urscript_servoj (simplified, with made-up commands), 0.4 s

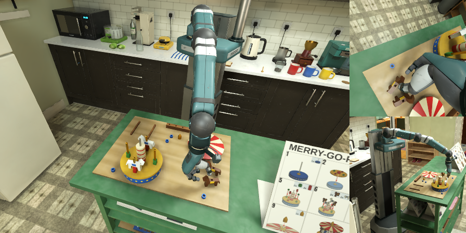R joints -32 90 31 59 79, 613 381 971, -40 45 -80, 53 -59 -60, 20, tips 15 23 124, 15 71 125, 6 44 74. Torso joints 913. Base. Camera 1016 508 1543, -67 -44 -60, -58 81 5
servoj([-0.5499, 1.5713, 0.5452, 1.0264, 1.3872])
rq_move(203)
set_thumb([0.015, 0.023, 0.124])
set_index([0.015, 0.071, 0.125])
set_middle([0.006, 0.044, 0.074])
set_torso([0.913])
set_base([0.000, 0.000, 0.0000])

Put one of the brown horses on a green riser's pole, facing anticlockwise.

servoj([-0.5646, 1.6179, 0.4915, 1.0323, 1.3921])
rq_move(199)
set_thumb([0.015, 0.022, 0.124])
set_index([0.015, 0.072, 0.125])
